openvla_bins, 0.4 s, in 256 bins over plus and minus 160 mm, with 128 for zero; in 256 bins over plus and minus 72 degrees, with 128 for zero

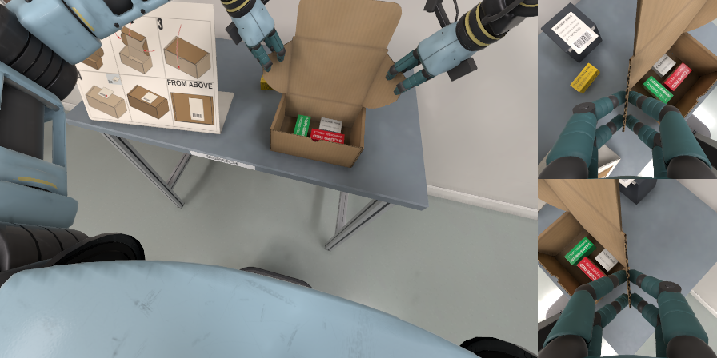R 280 -212 443, -23 9 97, 87 -42 24, 0, tips 18 -6 130, 19 7 131, -19 9 130, -19 -3 129. L 8 -280 482, 41 24 88, 47 77 -43, 0, tips 19 6 130, 19 -6 130, -19 -10 129, -19 3 129. Base. Head 14 60. Camera 1286, 0 -50 -87

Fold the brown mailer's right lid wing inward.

117 131 126 128 142 152 0 128 128 128 128 128 128 128 128 128 128 128 128 135 136 124 128 114 104 0 128 128 128 128 128 128 128 128 128 128 128 128 128 128 128 128 128
